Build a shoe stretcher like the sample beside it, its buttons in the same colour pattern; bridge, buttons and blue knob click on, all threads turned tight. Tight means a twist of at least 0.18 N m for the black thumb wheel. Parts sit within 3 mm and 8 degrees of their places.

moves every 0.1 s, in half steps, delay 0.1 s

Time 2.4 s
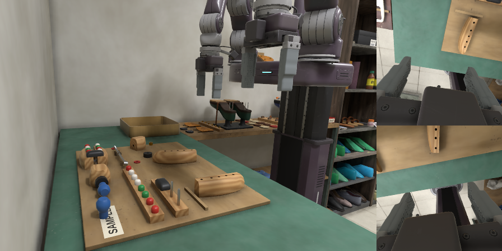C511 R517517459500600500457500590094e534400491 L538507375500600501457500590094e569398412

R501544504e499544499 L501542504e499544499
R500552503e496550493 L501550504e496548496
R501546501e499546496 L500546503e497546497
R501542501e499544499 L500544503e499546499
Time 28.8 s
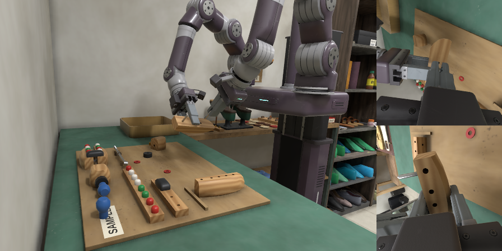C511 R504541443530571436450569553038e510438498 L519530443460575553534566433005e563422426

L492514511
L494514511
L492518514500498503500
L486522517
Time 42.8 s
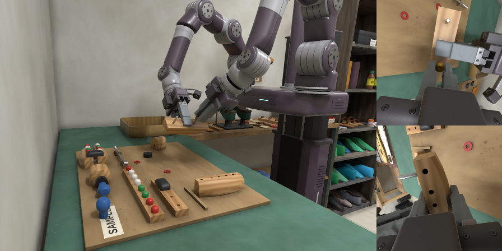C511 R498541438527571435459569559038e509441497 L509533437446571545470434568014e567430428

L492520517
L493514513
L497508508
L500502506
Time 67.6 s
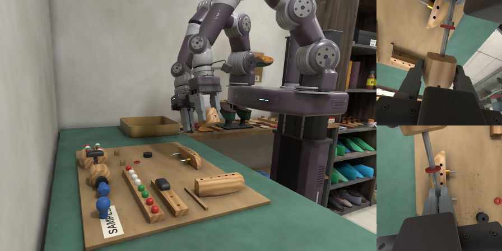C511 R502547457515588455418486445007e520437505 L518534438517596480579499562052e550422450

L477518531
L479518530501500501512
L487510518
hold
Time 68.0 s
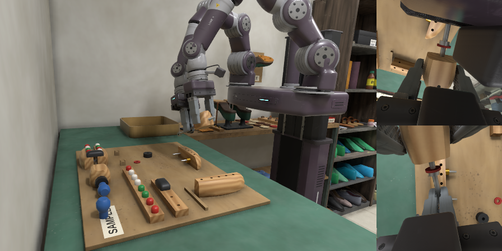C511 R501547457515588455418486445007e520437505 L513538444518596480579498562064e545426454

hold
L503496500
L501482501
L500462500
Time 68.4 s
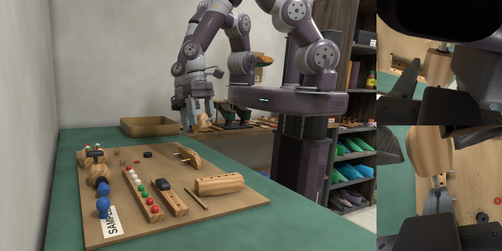C511 R502547457515588455418486445007e520437505 L513538445517597481579499562064e545427454

L501442501
L499432496500498500500
L479442470499492504500
L450462445501482510472
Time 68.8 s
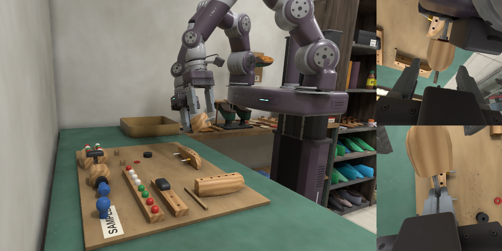C511 R501547457515588455418486445007e520437505 L512527445517597481578499562064e551421454

L419496442503472514500
L397526454504466518500
L390552475504462518500
L394566496506460520500
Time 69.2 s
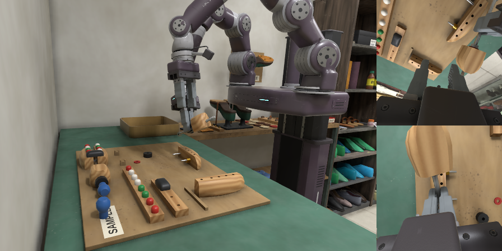C511 R501547457515588455418485445007e520437505 L496525434511598485566504575036e545426447

L404580517509460520500
L412590531509460520500
L422594541509460520500
L427596545510460518500
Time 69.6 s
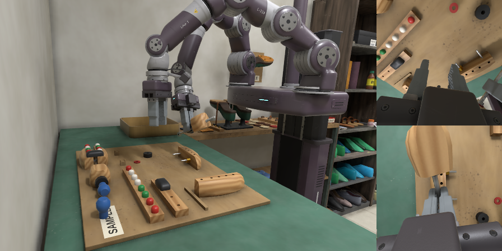C511 R501547457515588455418485445007e520437505 L475541436502600492540506591036e531444445

L431596544511462517500
L441590540513466516500
L458572528510476513500
L477548517504488507500
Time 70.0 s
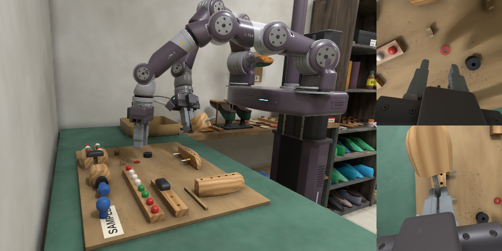C511 R501547457515588455418486445007e520437505 L461561445493600499513502599036e523466448

L493524507501494504500
L500508503
hold
hold
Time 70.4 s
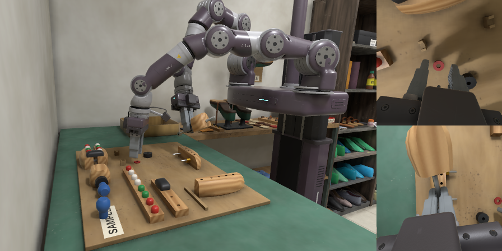C511 R501547457515588455418486445007e520437505 L457568447490600501507500600036e522473448

L501520501
L501538501
L503532500
L503514500500500500464
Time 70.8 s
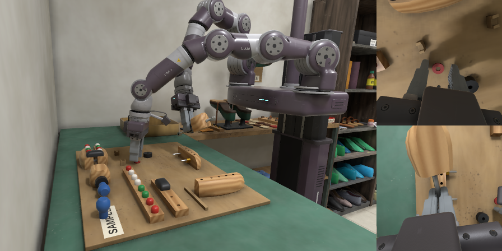C511 R501547457515588455418486445007e520437505 L457572447490600501507500600036e522477448

hold
L503502500
hold
R500498500499500499500
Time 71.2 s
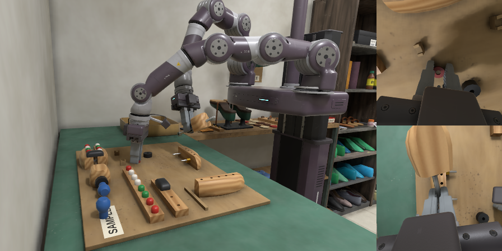C511 R502547457515588455418486445007e520437505 L457574447490600501507500600020e522479448

R501498504497498494500 L503494500
R504496507493496490500 L506482497500500503500
R507496513490492482500 L523446483507494507500
R509494517486488475500 L545414466514486511500
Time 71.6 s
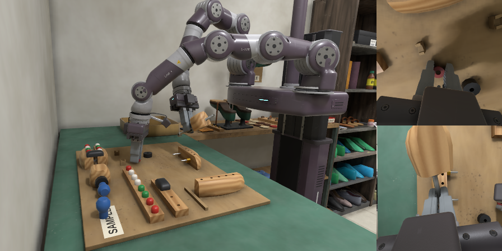C511 R502547458521585452418488443007e519437506 L458571447489599501507499600020e522476448

R507494518484488473500 L565408452520480514500
R507494518484488473500 L578416442524478515500
R506494517487490479500 L583422439527478515500
R504496513491494486500 L586424442528476514500
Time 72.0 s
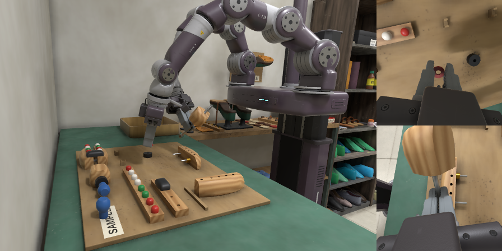C511 R503546462541574447423497437007e510443509 L471553436476596513493485599020e531449439

R503498506496498493500 L590422454531476514500
L596418471531478514500
L600418493533480513500
L602420514534480511500
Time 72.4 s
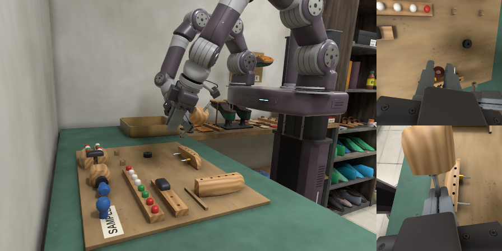C511 R503546463545571446424499435007e507446510 L490537428462588528480463591020e548432429

L600422529534480511500
R501496501 L598426541535482510500
L596430548534482508500
L586440549533486507500
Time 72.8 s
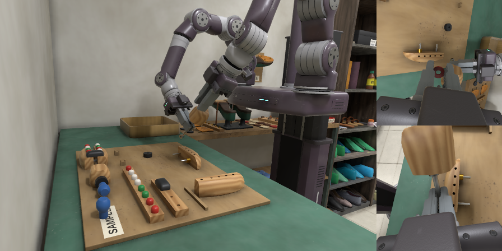C511 R503546463545571446424499435007e507446510 L509523432451578540472443577020e568419429

L554468545523492506500
L521494535511498503500
L504504521
hold
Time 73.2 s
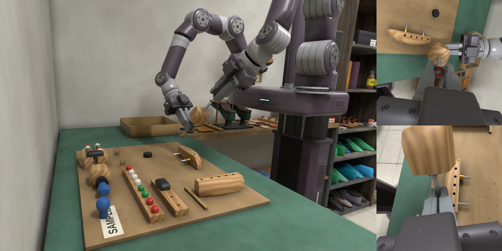C511 R503546463545571446424499435007e507446510 L521516442445569548469431565020e578414433

hold
hold
hold
hold
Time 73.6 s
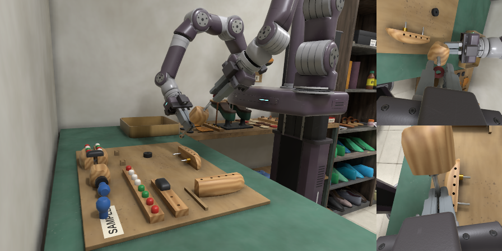C511 R503546463545571446424499435007e507446510 L521516442445569548469431565020e578415433

hold
L493512513500498500500
L487524524
L485522521
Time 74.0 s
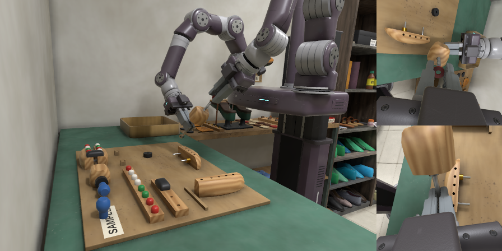C511 R503546463545571446424499435007e507446510 L520518443445569547469431565020e577415433

L483516514
L483520514
L485526521
L486526523
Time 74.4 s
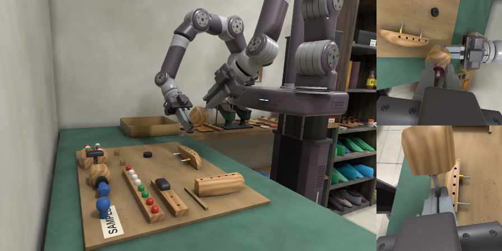C511 R503546463545571446424499435007e507446510 L516523447445569547469431565020e572419433

L486520520
L493512513
hold
hold
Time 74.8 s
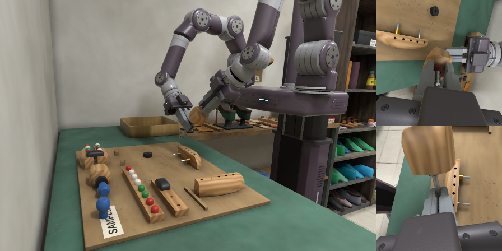C511 R503546463545571446424499435007e507446510 L513527450445569547469431565020e568422434

hold
hold
L504500504
L506504508
L497502503
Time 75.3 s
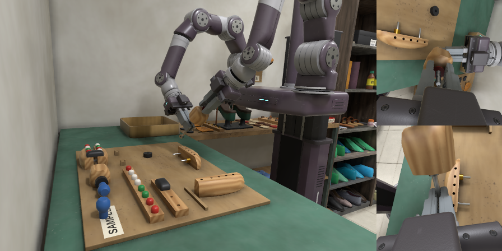C511 R503546463545571446424499435007e507446510 L513527451445569547469431565020e568422434

L490500499
L497500500
L510502507
L508504503
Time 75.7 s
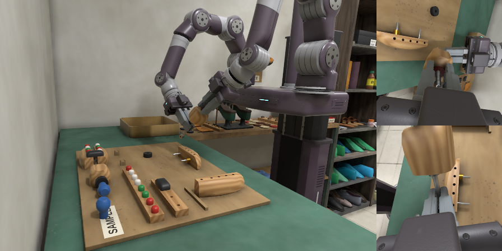C511 R503546463545571446424499436007e507446510 L513528451445569547468431565020e567423434

L503506497
L496498501500500500500
L493492510
L496496510
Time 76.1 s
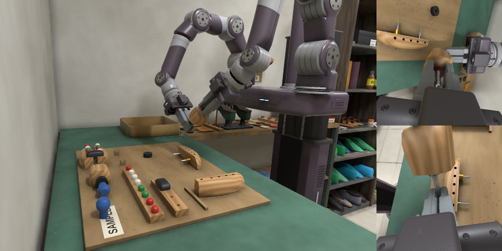C511 R503546463545571446424499435007e507445510 L513528451445569547468431565020e567423434

L499502504501500501510
R504498499500500500500 L500504500501500501500
hold
L500502503
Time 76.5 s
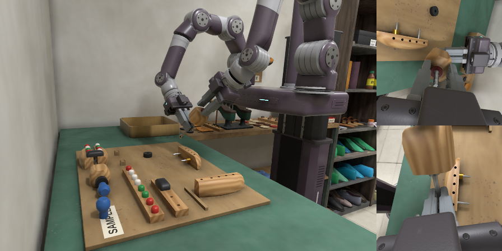C511 R503547463545571446424499435007e507446510 L512528451445569547469431565029e567423434

L501500501
L508490494
L518476484
L527460473
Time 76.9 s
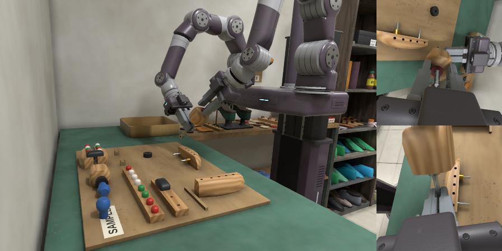C511 R503546463545571446424499435007e507446510 L513527450445569547469431565030e567423434

R506498503 L524458467500498497500
R520498508 L486490472503484480500
R535498515 L439530482507468462516
R541498521 L412558495510456450500
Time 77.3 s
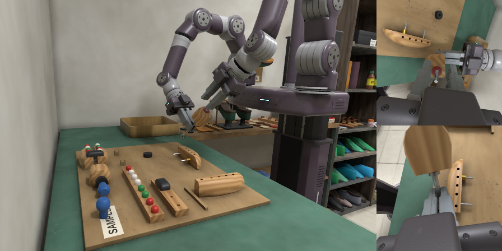C511 R506546464545571446424499435007e508445511 L513523444448573544457433561030e572418433

R538498521 L407566503507446448500
R527498515 L412568512504442450500
L419564519501442453500
L428560524498446459500
